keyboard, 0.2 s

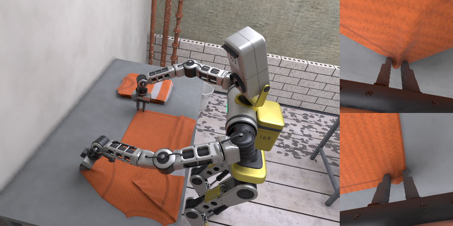R -86 964 1188, -1 100 0, -98 -1 20, 25. L -310 961 725, -48 87 10, -21 0 -98, 20. Base. Camera 1778, 6 63 77, 99 -10 0

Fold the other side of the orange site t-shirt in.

R> d2 s1 x6 L> x1
